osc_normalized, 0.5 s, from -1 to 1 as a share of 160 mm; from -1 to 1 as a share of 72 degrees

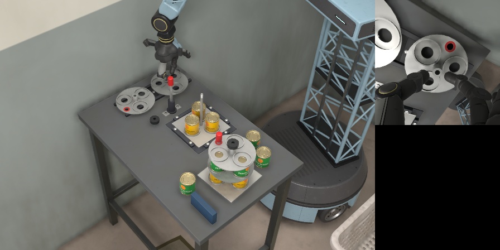R 686 -203 63, -4 -3 -100, -76 -65 5, 29, tips 0 -29 175, 30 123 158, 0 24 177, -30 123 157. Base. Camera 1225 1204 1324, -28 -63 -72, -91 41 0

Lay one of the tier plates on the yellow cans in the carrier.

[-0.003, 0.000, -0.073, 0.000, 0.000, 0.000, 0.57, 0.000, 0.000, 0.000, 0.000, 0.000, 0.000, 0.000, 0.016, 0.007, 0.000, 0.006, 0.003, 0.000, 0.000, 0.000]
